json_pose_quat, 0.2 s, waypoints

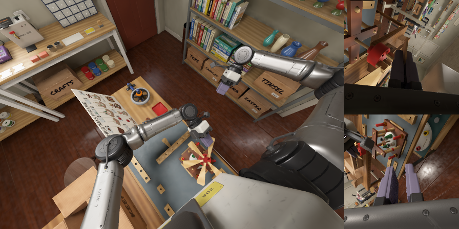R 337 -432 330, -24 61 -76, 51 -58 -63, 16. L 177 -217 292, -91 -7 -40, -37 -23 90, 1. Base. Head -35 68. Camera 207 -33 834, 31 -22 -93, -57 -82 0
{"right": {"position": [0.337, -0.432, 0.330], "rotation": [0.347, -0.890, -0.296, 0.019], "gripper": 0.016}, "left": {"position": [0.177, -0.217, 0.292], "rotation": [0.361, 0.669, -0.502, -0.412], "gripper": 0.001}, "base": [0.000, 0.000, 0.000], "head": [-0.611, 1.185]}

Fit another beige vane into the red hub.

{"left": {"position": [0.177, -0.217, 0.290], "rotation": [0.354, 0.666, -0.505, -0.419], "gripper": 0.000}}
